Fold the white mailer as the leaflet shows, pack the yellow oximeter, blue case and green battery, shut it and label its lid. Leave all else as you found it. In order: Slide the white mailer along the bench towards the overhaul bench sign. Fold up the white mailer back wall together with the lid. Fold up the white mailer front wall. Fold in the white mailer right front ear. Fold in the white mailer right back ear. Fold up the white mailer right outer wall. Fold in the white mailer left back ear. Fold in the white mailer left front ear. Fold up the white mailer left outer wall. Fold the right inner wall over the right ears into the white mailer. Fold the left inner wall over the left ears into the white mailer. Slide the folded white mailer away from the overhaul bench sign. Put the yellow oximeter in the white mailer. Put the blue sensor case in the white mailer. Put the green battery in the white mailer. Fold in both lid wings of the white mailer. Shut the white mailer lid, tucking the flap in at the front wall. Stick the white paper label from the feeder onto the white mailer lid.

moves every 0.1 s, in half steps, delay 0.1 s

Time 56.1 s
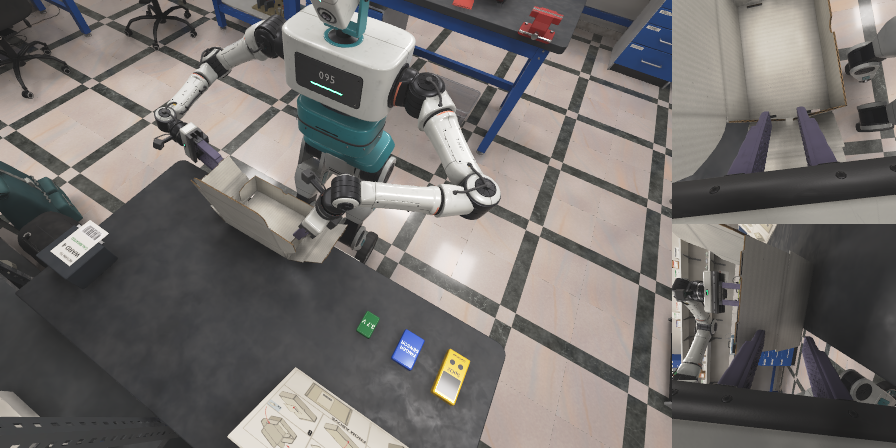C558 R434696407577525441478597513055e406676517 L489697359462591517551506586036e589643353

R556476452517500527500e467476463 L502520502502500496495
R541490455527500543500e458466443 L500524502
R523498461530502553500e463478419 L500526504504500494489
R513506468530510563500e469484411 L500530504506500494500
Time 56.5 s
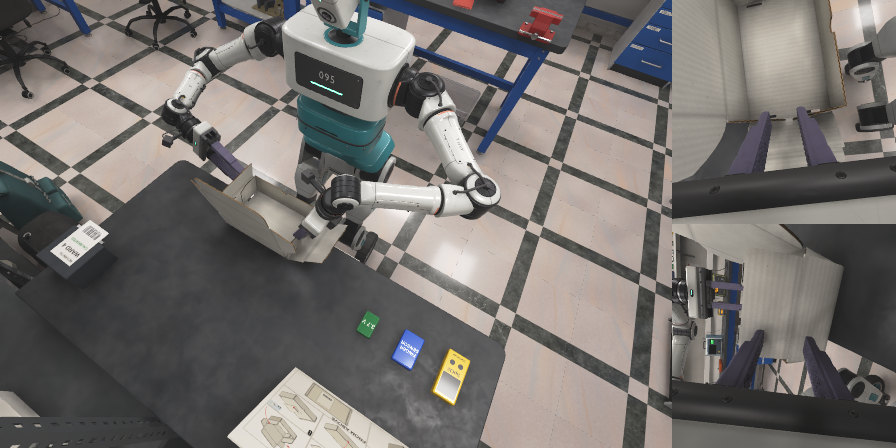C558 R445691398568551448456586526055e398670504 L489697359462591517551505586035e589643353

R511514472526518569500e477488395 L500526502508500494500
R509522476522518575500e490494368
R505530478522514577493e509498342
R499532484522508567500 L504522500
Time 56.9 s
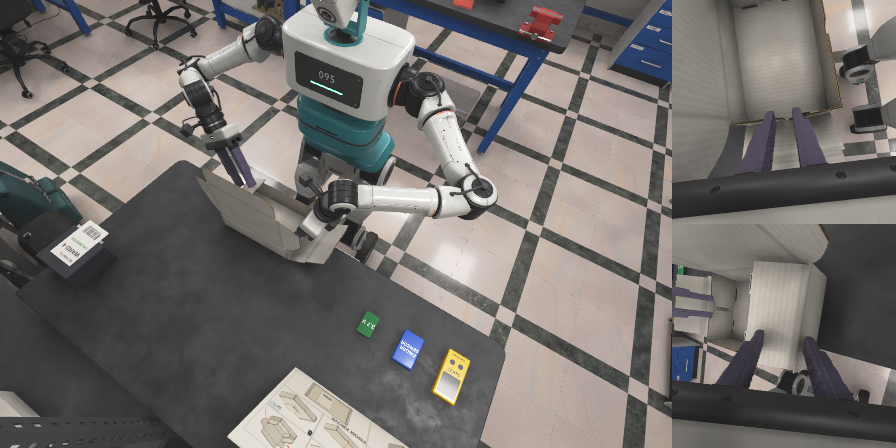C558 R447694393524586455423545545055e396668476 L488698360463591521552501586023e588644353

R494532490524504553488e524478379
R492534498529502545500e521458395
R490532502529500545484e523448403
R490534506527498541500e525450419
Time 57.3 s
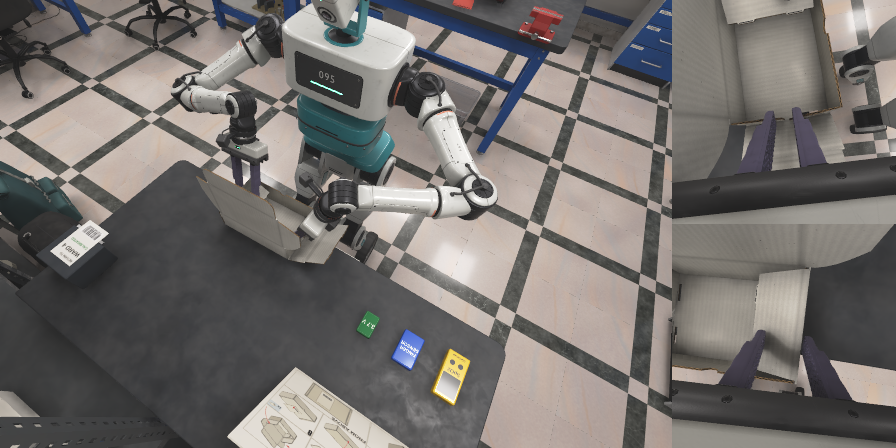C558 R446700391489595470415507552044e400663457 L489698360463591521552501586023e588644353

R488536508523498533490e520454441
R486530508515500519491e509468470
R492526506508500506490e498484494
R488524508e492492508
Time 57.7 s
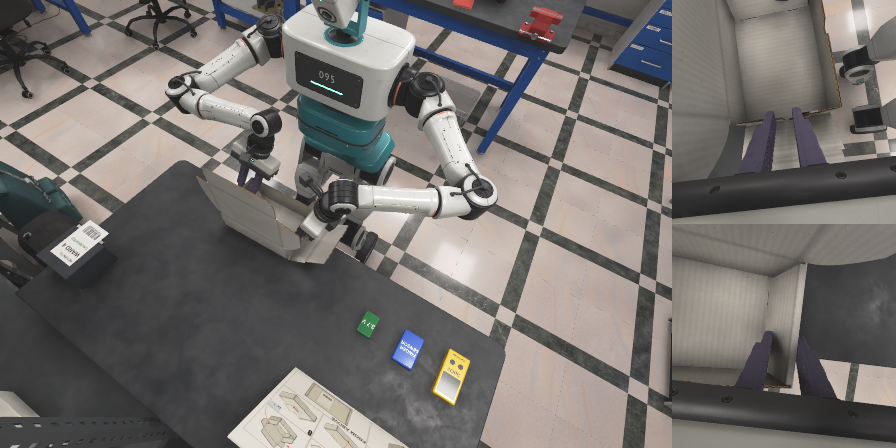C558 R443704393465592484417477550032e404651443 L489698360463591521551502586023e588644353

R486526512504500500490e490494512
R484524511504502500490
hold
hold
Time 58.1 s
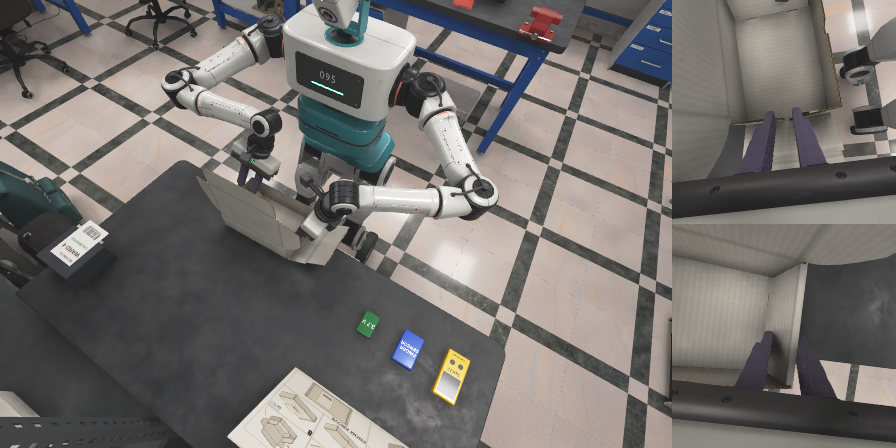C558 R443704393466592482416479551030e402650444 L489698360463590521551502586023e588644353

R486524510510500506490
R486524512516502515490e515492476
R484524511521502523490e525474457
R486522510523502527490e534468447
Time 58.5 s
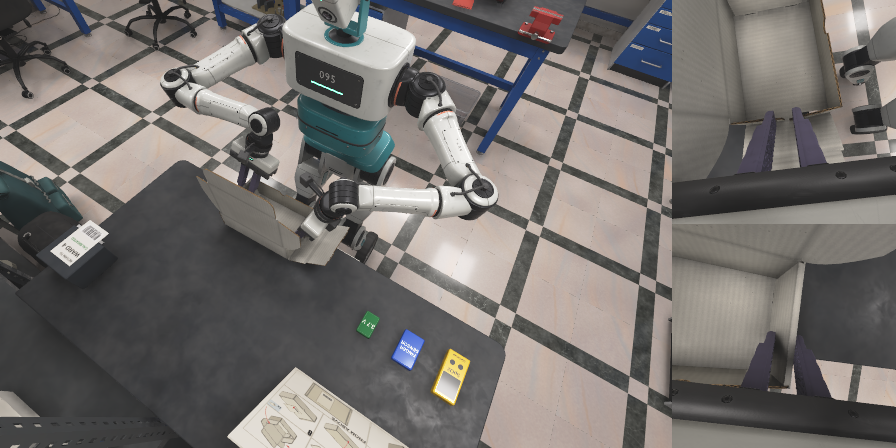C558 R442704394463592484417475550020e403646441 L489698360463591521551501586023e588644353

R492520506519502525490e536476451
R492520506513502516490e525486469
R494518506510502510490e513500484
R494518506510502506490
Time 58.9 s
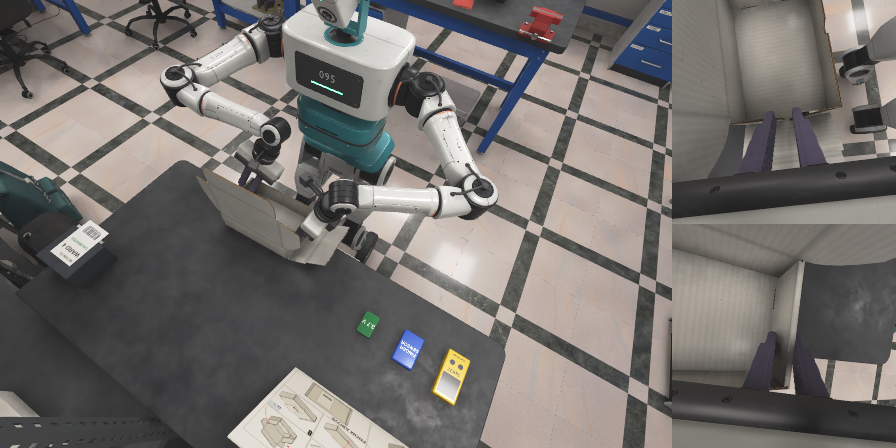C558 R441704394454588490420464548022e406641436 L489698360463591521551501586024e588644353

R494518506510502506490
hold
hold
R494520506514502512500
R492522506517502519500e533496465
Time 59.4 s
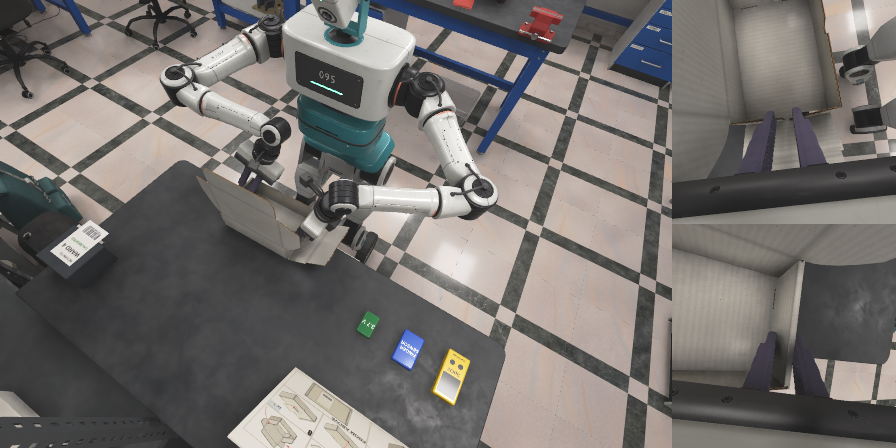C558 R441704394453588490421462548022e407642436 L489698360463591521551501586023e588644353

R492522506515502519500
R492522506512502512490
R492522506512502508490
R494522506512502508490
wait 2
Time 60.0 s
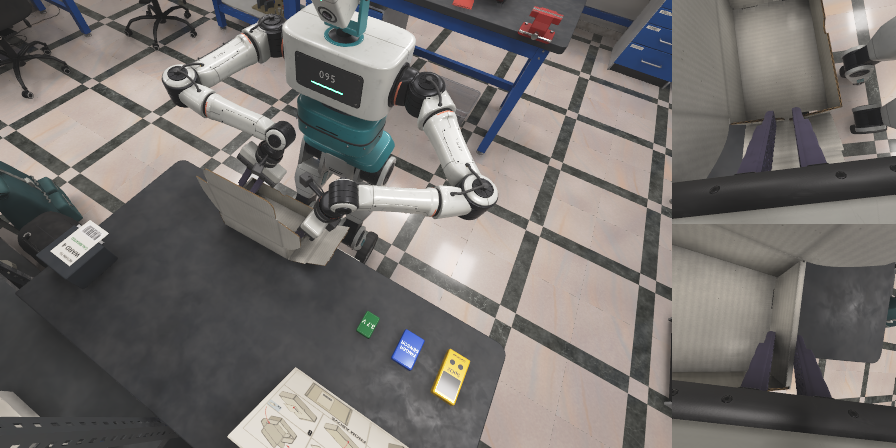C558 R441704394449586492422458547025e409640433 L489698360463591520551501586023e588644353

hold
R496510502506502504510e506494492
R498504500500500498505e500486500
R502500494490498488500e477476521
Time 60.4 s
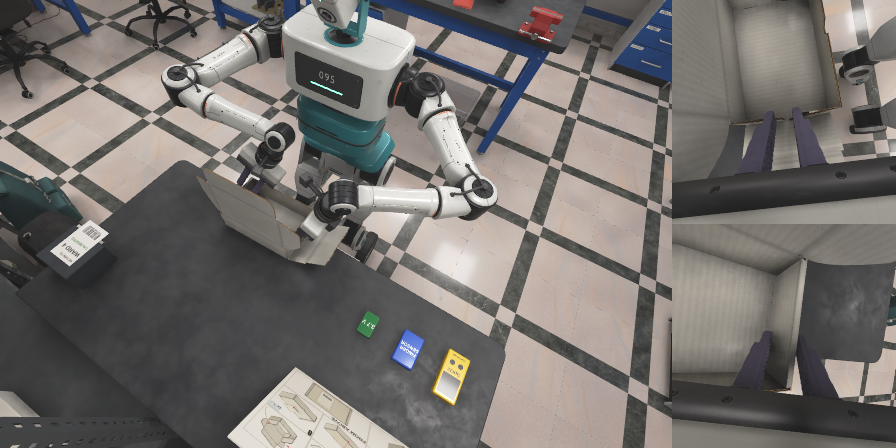C558 R441705394449586492422458547035e409639433 L489698360463591521552501586023e588644353

R502512496487498478500e465478539
R502518494485498472500e452494556
R502518492483496469500e452508566 Le494498498
R502516492481496469500
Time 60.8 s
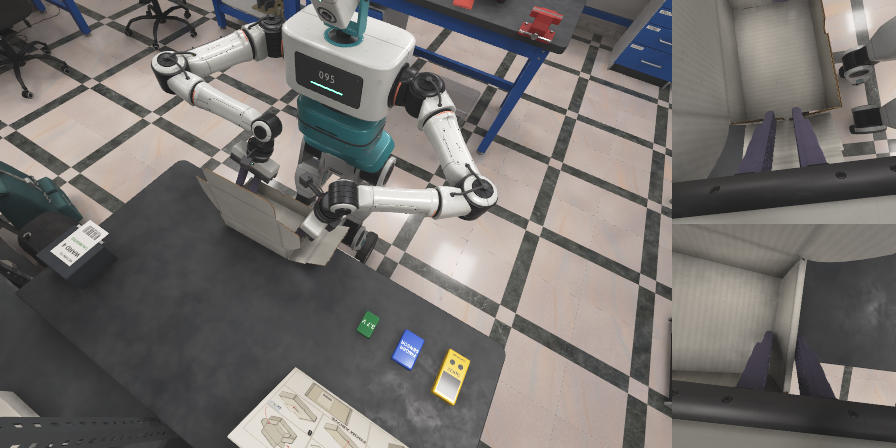C558 R441707393465592482416478549030e402636441 L489698360463591521551501586023e588644353

R500514494483498471500
R500510496491498484500
hold
hold
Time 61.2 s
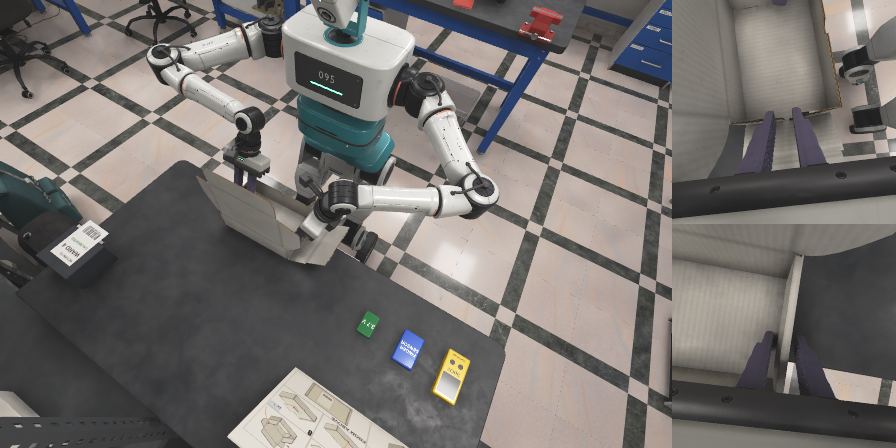C558 R441709392480594472413496549030e394639455 L489698360463591521551501586023e588643352

R500502498500500500470
hold
hold
R498502500
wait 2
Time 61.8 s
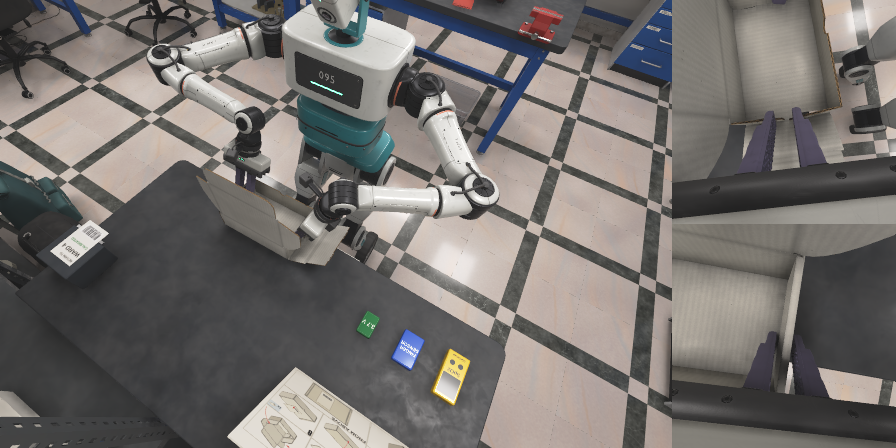C558 R442709392481594471413497549009e394639455 L489698360463591521551501586023e588643352

hold
hold
hold
R496506500506500508500
R494508502509500516500
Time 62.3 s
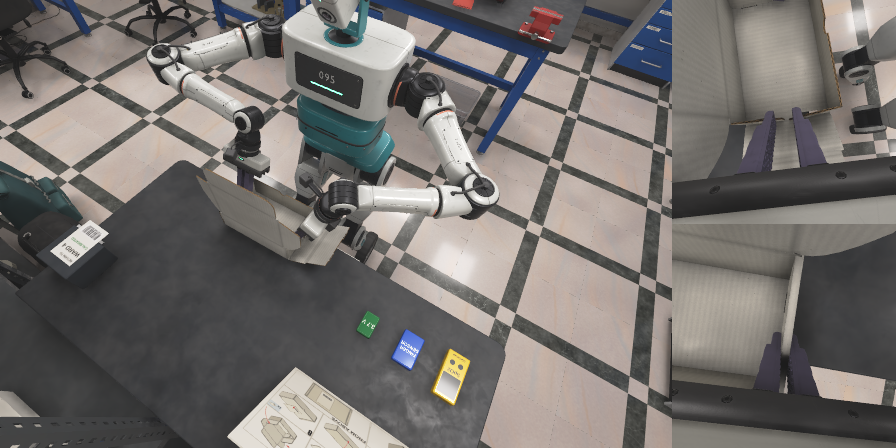C558 R442709392481594471413498549009e394639455 L489698360463591521551501586023e588643352

R492510504513500522500
R490514504515500526500
hold
hold
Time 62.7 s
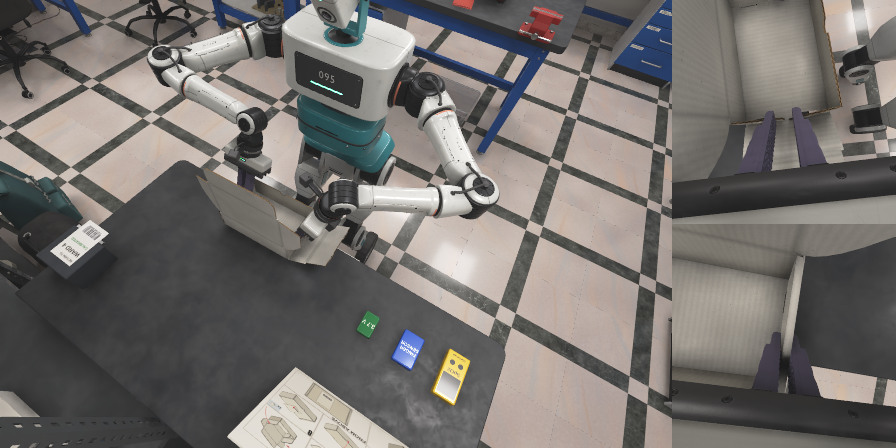C558 R441709392477594473413493549011e395639452 L489698360463591521551501586023e588643352

R492512502511500518500
hold
hold
R496506500506500508518
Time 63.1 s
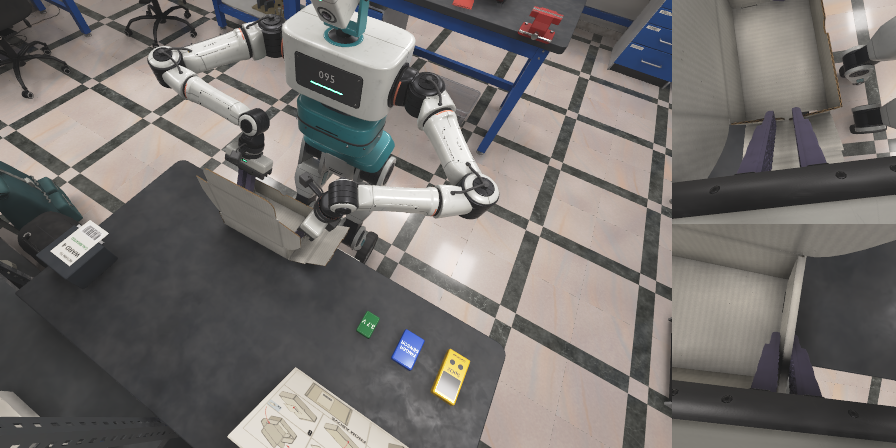C558 R441709392476593474413491548012e396638451 L489698360463591521551501586023e588643352

R498498500500500500500
R500486500498500496500
R500470496496502492478 L502518502
R500476496496502494500 L504500500
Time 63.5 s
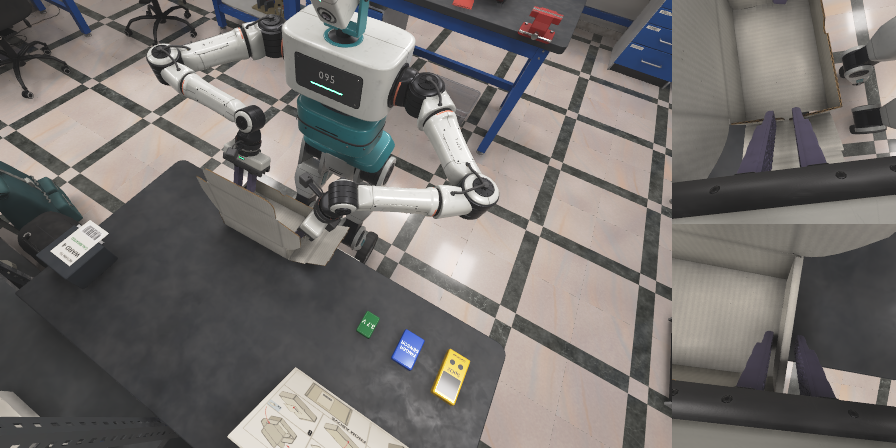C558 R442707392482594471413498549030e393638457 L489698360463591521551501586023e588643352

R498492498 L506476500
L520442505506496502500
L538418505512490508505
L552432502528478509500
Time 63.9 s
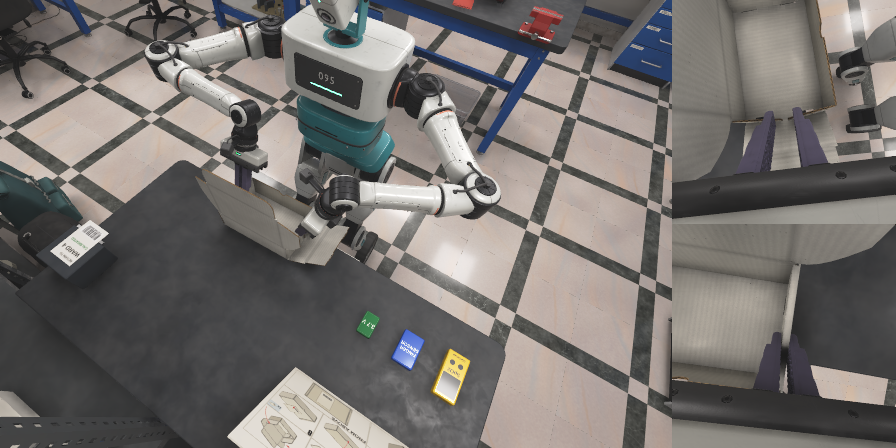C558 R441705392483594470413500549009e393637457 L492689360462590523549499587025e593639354

L554458496546466505500
L552478492554460504500
L550486492554460502500
L548490490554460502500
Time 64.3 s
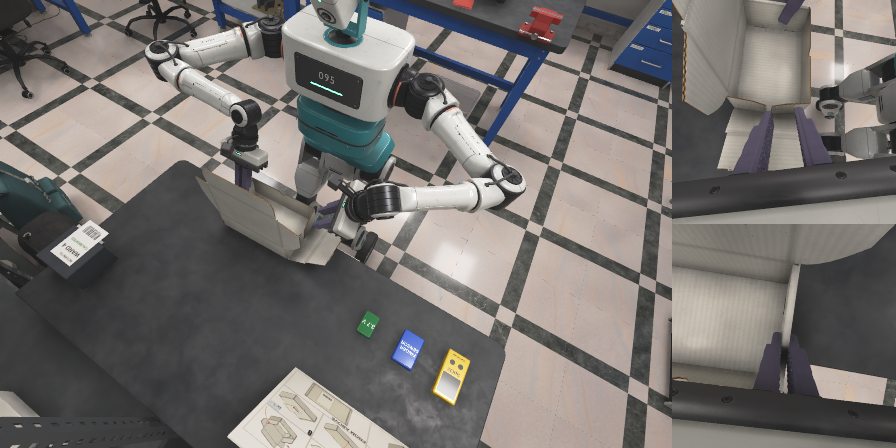C558 R441704392483594470413500549009e393637457 L504681359450577539526470592030e608640361

L546492487554460502500
L546492487554460500500
L546490485554460500500
L545492483554460502500
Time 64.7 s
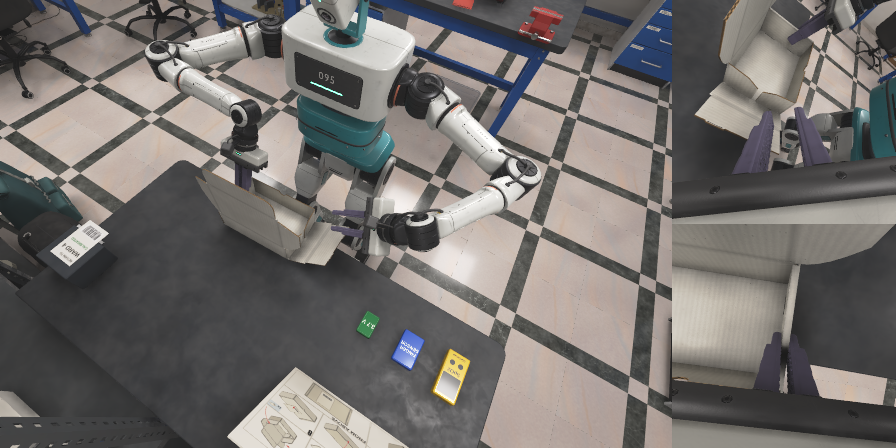C558 R441704392483594470413500549009e393637457 L514678357435558550500435576030e619641369

L545500483554460502500
L542516485552460500500
L540534487548462500500
L532562489540470501500
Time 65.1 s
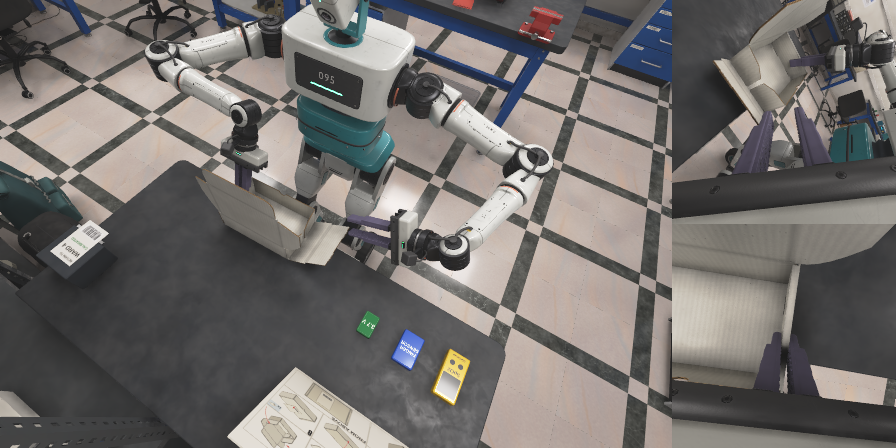C558 R441704392483594470413500549009e393637457 L524680353420537546482410541030e628639378

L520586495532476501500
L504598502524482501500
L494590508516486501500
L494556508510492498500
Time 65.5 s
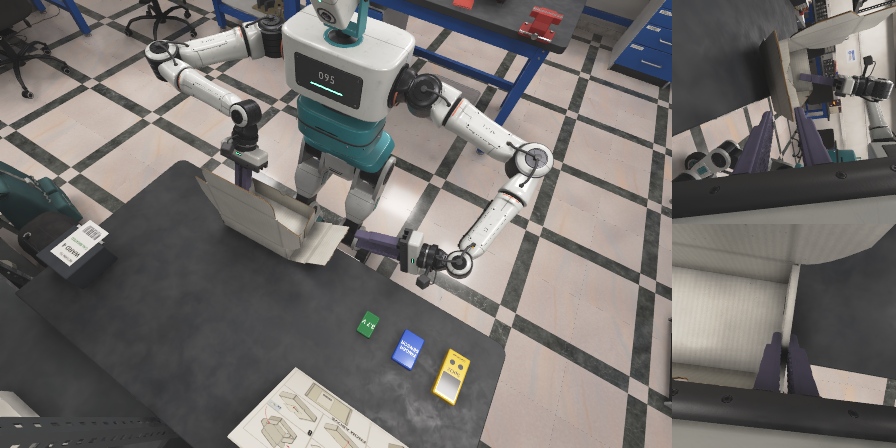C558 R441704392483594470413500549009e393637457 L527698353412526539478404516030e627644377

hold
L500502500
hold
hold
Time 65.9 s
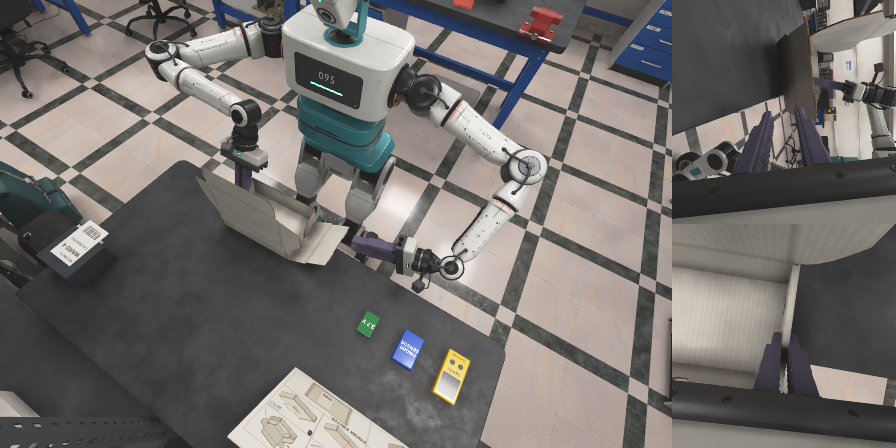C558 R441704392483594470413500549009e393637457 L526703353411526538477403512030e626645377

hold
L500498500
R502500502 L500496502
hold
hold
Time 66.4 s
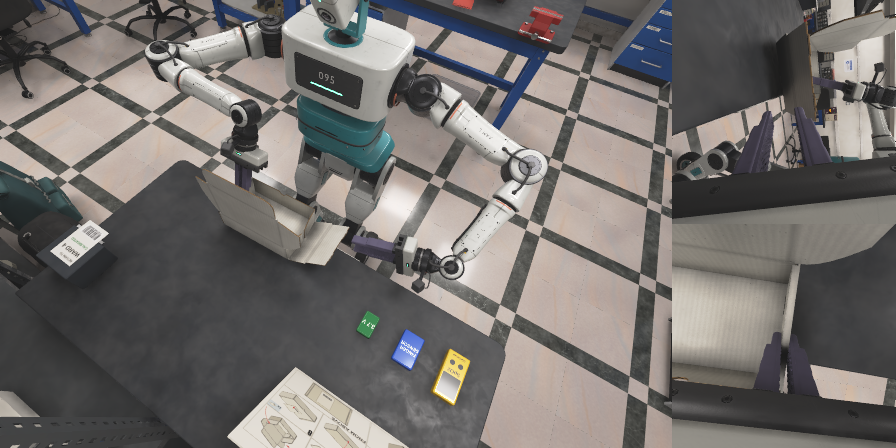C558 R442704392483594470413500549009e393637457 L526702354411526538477403512030e627645377

hold
L486504508
L469508517
L463512521
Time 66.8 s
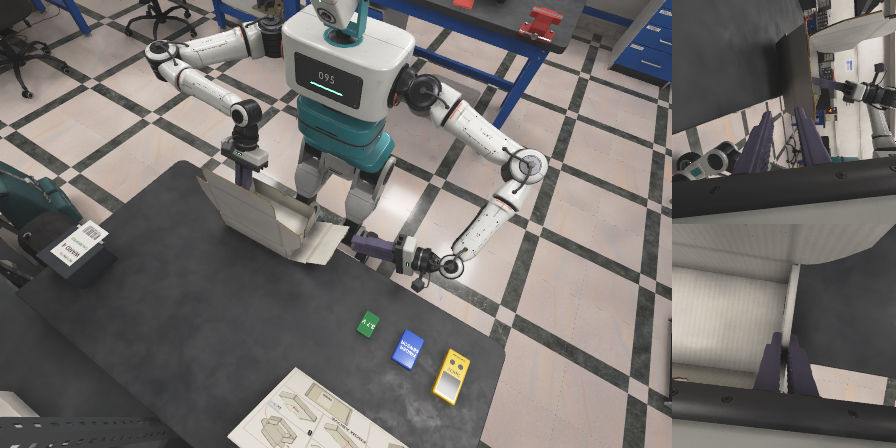C558 R442704392483594470413500549009e393637457 L524703355411526538477403512030e626646377

L461508521500502500525
L451484524500502502500e490500490
L439458528502500504500
L433448532
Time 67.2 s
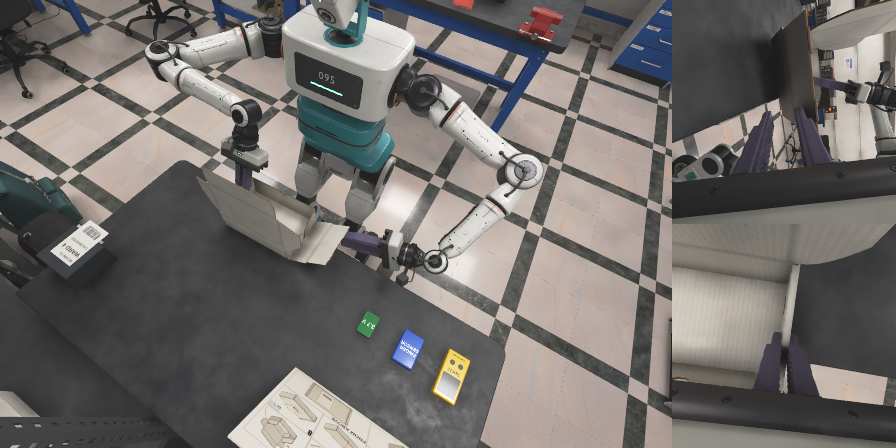C558 R442704392483594470413500549009e393637457 L514701360411525539478403512030e624646375

L431450532498500498500
L431464530492500486500
L433478528485500474500
L443488516477500461500
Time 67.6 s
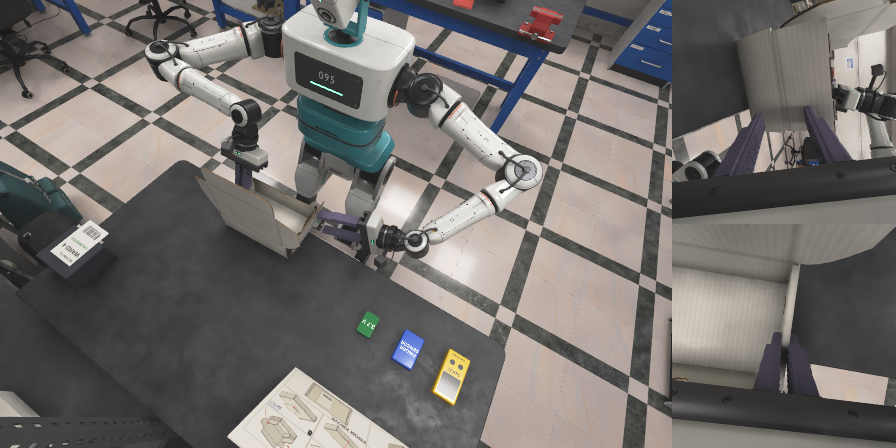C558 R442704392483594470413500550009e393637457 L499692367413532538472405516055e621645371

L458494503473500453500
R500500500500498500500 L470502497467494453500
L476508499463486455500e441448456
L480512501459484455497
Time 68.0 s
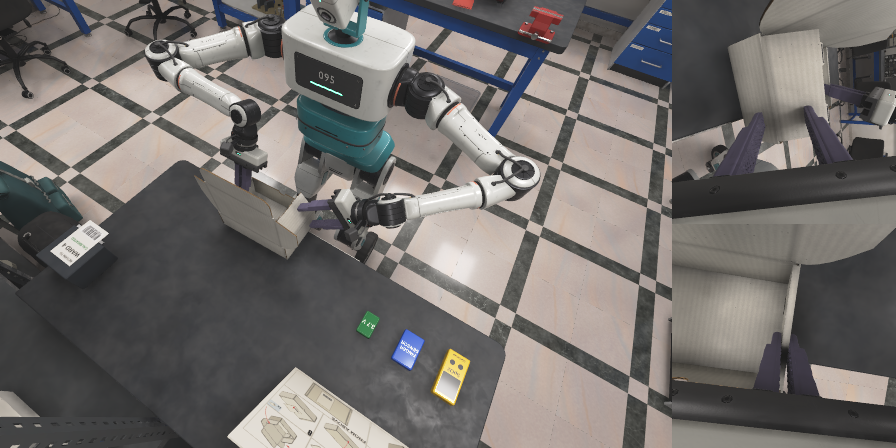C558 R441705392483594470413500550009e393637458 L490691368429566525442426534055e610636362

L482524497450486448500
L484532493444486444493
L490534490454490448500
L494536492467496455494
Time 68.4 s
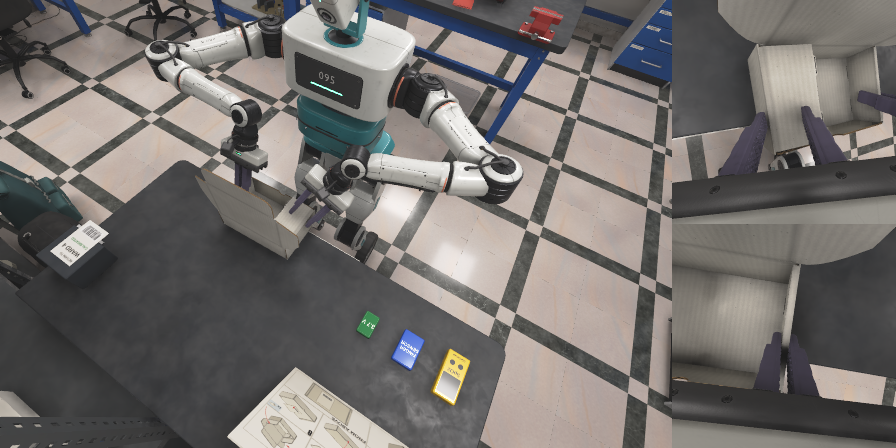C558 R441705392482594471413499550009e393637457 L487695368460591489418469548048e581624351

L502540492473500455500
L506538494475500455496e372480508
L514538492477498457500
L518536493483500465491
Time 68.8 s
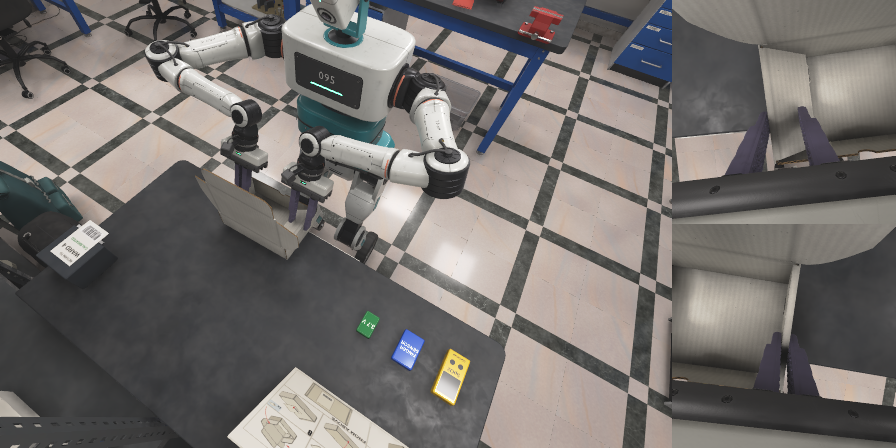C558 R441705392483594470413500550009e393637457 L487701366491594468413509549039e554619352

L518530493491500478500
L514524494496500490490
L516522495
L518524493500498494490
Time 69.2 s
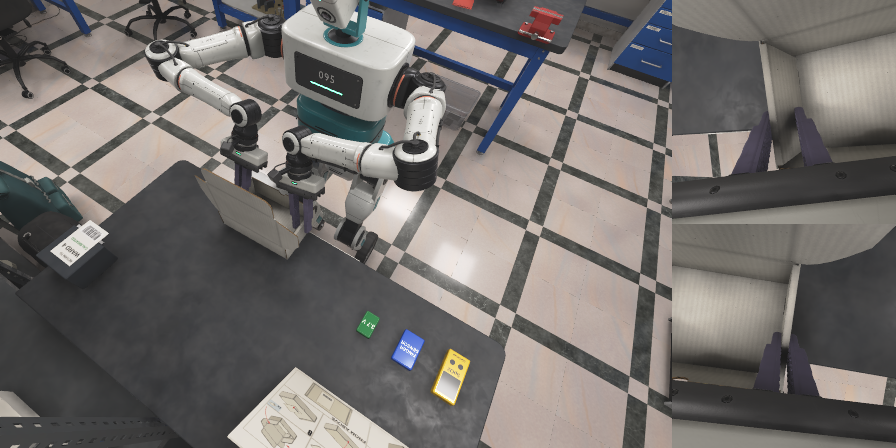C558 R441705392483594470413500550009e393637457 L489704365502592462415522549028e549619353

L518526493500498492490
L516526495498498488490
L516524495493498482490
L514524496489498476491
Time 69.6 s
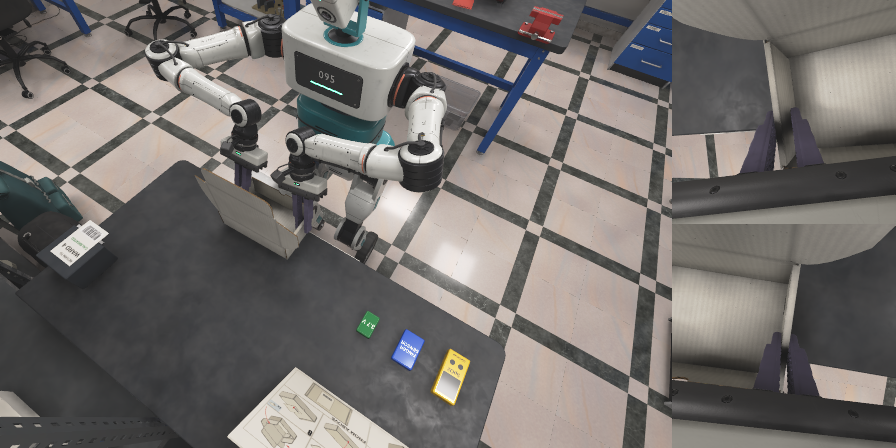C558 R441705393482594471413499550009e393637457 L490704364503592461415523548017e548619353

L512522496489498472491
L514520496489500474491
L512520496493500480490
L512520496495498484490
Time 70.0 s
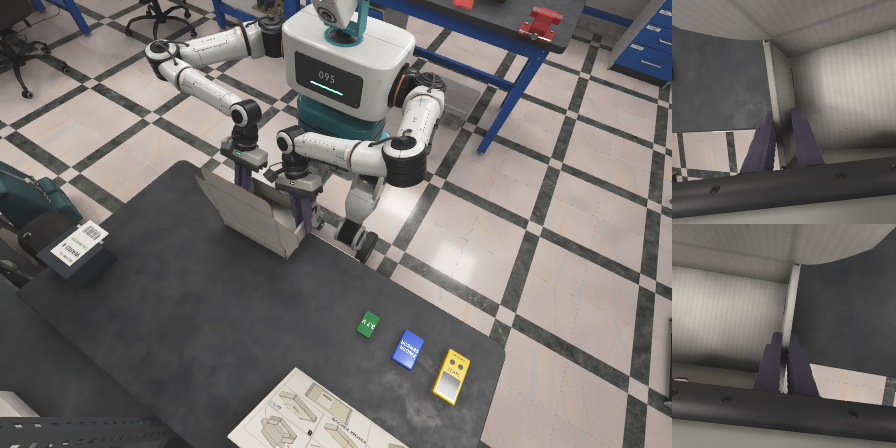C558 R441705393482594471413499550009e393637457 L491704364512589456418534547021e542619355

L512520496496498486490
L512520496496498486490
hold
hold
L506510498498500494510
